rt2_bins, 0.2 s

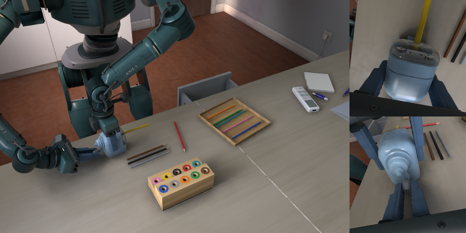R 403 -140 28, -15 89 -42, 99 16 -1, 13. L 389 -82 48, 0 1 -100, 99 16 1, 61. Base. Camera 1124 -171 762, -70 31 -65, 40 91 0

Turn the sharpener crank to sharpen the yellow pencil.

0 111 125 140 128 128 128 227 128 128 128 128 128 128 153 128 128 128
